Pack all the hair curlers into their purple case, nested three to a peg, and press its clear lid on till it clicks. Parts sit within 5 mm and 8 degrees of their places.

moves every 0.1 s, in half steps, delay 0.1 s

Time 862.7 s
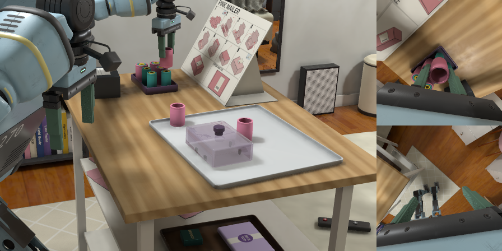C522 R456602491500600500472500404110e420584433 L487642749500600500450500413043e420600712

L500516497e497510500
L501524499
L499530499
L500538500
L500544500
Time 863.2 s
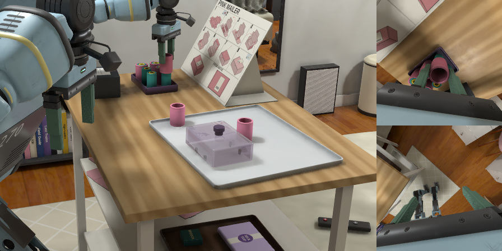C522 R456602491500600500472500404110e420584433 L487648748500600500450500413043e419601712

L500548500
L500548500
L500540500
L500526500
L500512500
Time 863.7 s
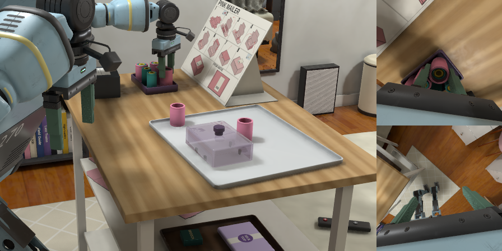C522 R456602491500600500472500404110e420584433 L487660748500600500450500413043e418603712

hold
hold
L500500500500500500513
L500494500
L500476500
L501456496500498500504e500502500
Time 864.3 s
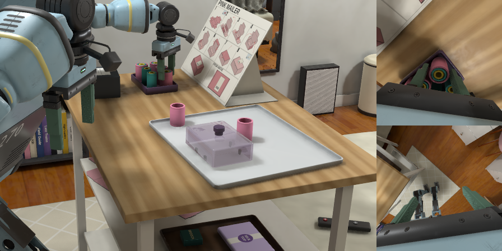C522 R456602491500600500472500404110e420584433 L487661748500600500450500413056e418603712

L511446480500488500500
L521450462500478500500
L534470442500470500500
L542490428500466500500
L546498420499464501500
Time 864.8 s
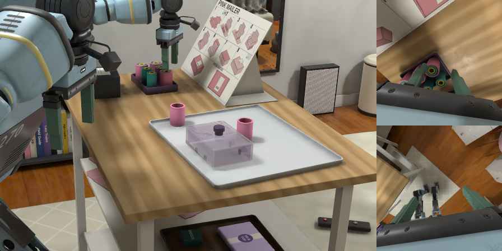C522 R456602491500600500472500404110e420584433 L491649740501600501464501407060e419602712

L546500420497462500500
L546500420499462499500
L543500420500462500500
L543500420500462500500
L546500420499462499500
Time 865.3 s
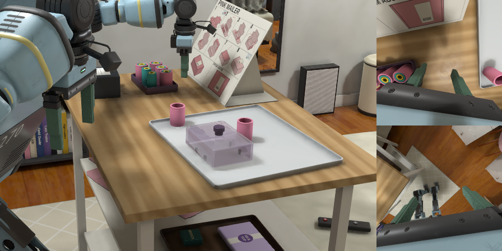C522 R456602491500600500472500404110e420584433 L503649718500600500498500400060e427601712

L546500420499464499500
L546500420500464500500
L546500420500462500500
L546500420499462499500
L545500422499462499500
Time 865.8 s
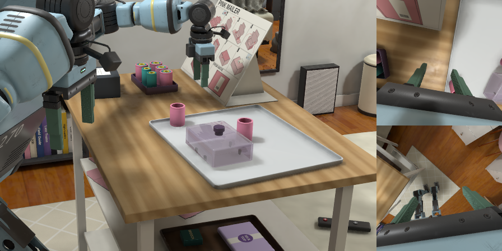C522 R456602491500600500472500404110e420584433 L516649696500600501533501406060e440601710

L543500420497462500500
L545500419499462501500
L546498420500462500500e567498475
L545498422499464499500e564494472
L545500422499464499500e565494465
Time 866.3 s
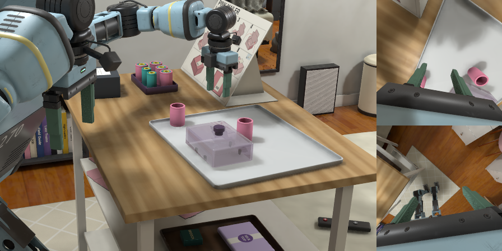C522 R456602491500600500472500404110e420584433 L528649673500600500565500424060e458601704

L545500419500462500500e562496462
L545500419500462500500
L543500420500462500500
L542504425499464499500
L530514446499476499500
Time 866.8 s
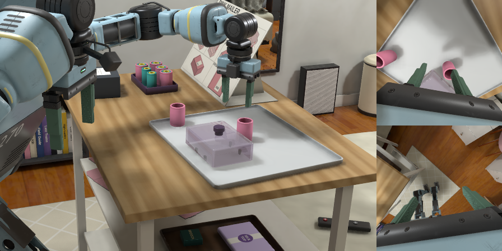C522 R456602491500600500472500404110e420584433 L540649651499600500587501451060e476600692

L517522470500488500500
L508516488
L503506497
hold
hold
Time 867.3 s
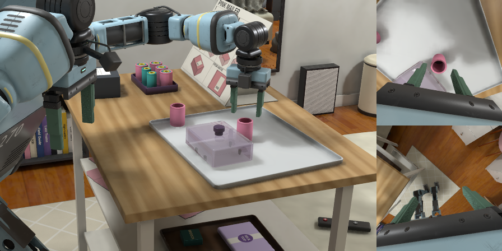C522 R456602491500600500472500404110e420584433 L545653643499600500592501462060e482601686

hold
L500524500499500499500
L500546500500500497493
L500550500
L500540500500500500500
L500522500
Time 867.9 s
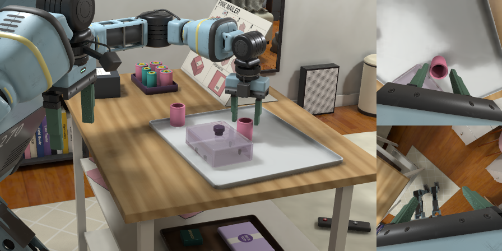C522 R456602491500600500472500404110e420584433 L545660643501600500592499462053e481604687

hold
L500500500
L500500500500500500488
hold
hold
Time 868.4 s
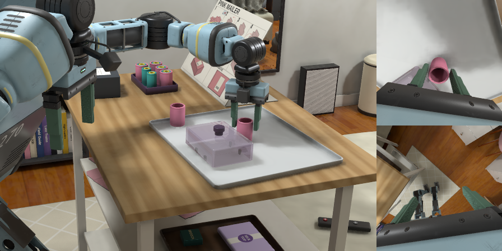C522 R456602491500600500472500404110e420584433 L545663643501600500592499462045e481605687

hold
hold
L500500500500500500497
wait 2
L499478501
L496454507e495480506
L487430520e486470515
L474420534
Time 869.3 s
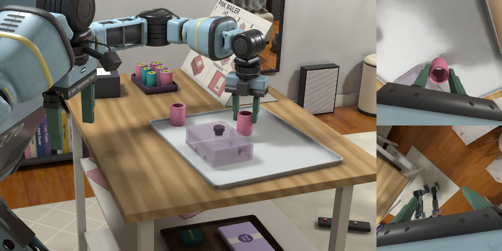C522 R456602491500600500472500404110e420584433 L544656644501600500592499462043e481603688

L461430554
L452448570
L445468580
L442484583
L443494586
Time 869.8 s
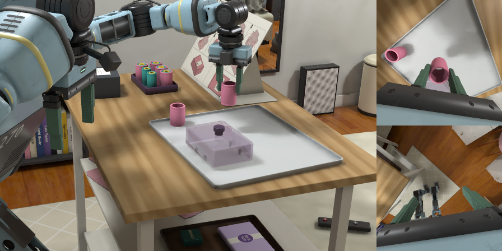C522 R456602491500600500472500404110e420584433 L532641662501600500592499462043e468599698

L443500586
L441500584
L441500584
L441500584
L441500587
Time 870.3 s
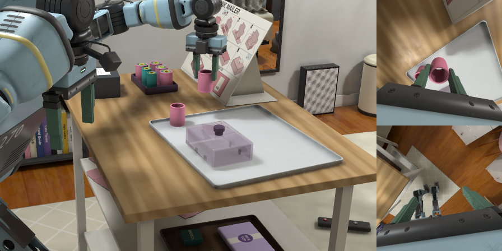C522 R456602491500600500472500404110e420584433 L516641685501600499592499462043e446601709

L441500587
L441502584
L441500584e437510507
L441500584e442514504
L441502584e443500499
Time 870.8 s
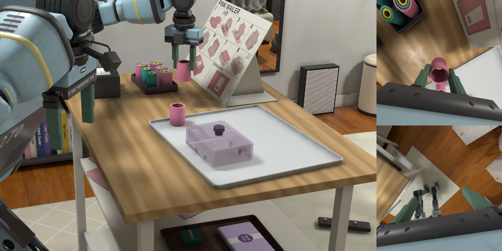C522 R456602491500600500472500404110e420584433 L500641709501600499592499462043e426603712

L440502586e449486499
L441500584e449478496
L443498586e457474496
L441500584
L442500583
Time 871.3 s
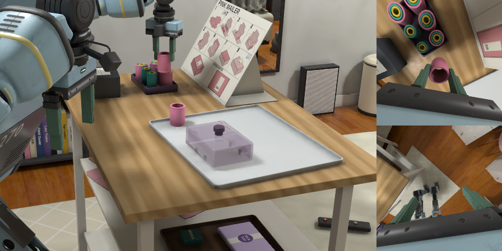C522 R456602491500600500472500404110e420584433 L484641733501600499592499462043e412599712

L442502583
L445502580
L457504561
L472506542
L485506522
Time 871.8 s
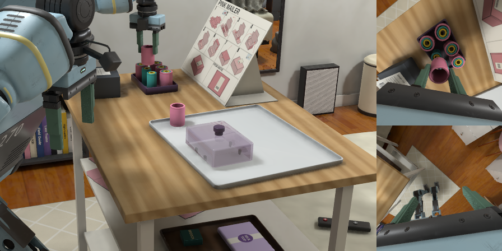C522 R456602491500600500472500404110e420584433 L470641753501600500592499462043e406598711

hold
hold
hold
hold
L501508501e506510503
L502518504
